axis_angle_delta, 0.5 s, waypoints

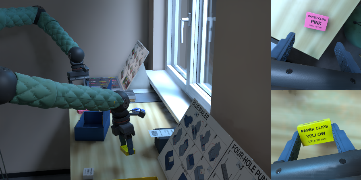R 828 -309 74, 16 8 -98, 43 -90 0, 59. L 566 339 106, 7 -16 -99, -90 -44 0, 79. Base. Camera 835 -1845 798, 2 95 -30, 100 -2 0

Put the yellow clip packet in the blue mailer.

right position: -14.5 13.7 3.2; rotation: 0.01 0.02 -1.00 16.6; gripper: 4.9
left position: 0.0 0.0 0.0
base: 0.0 0.0 0.0
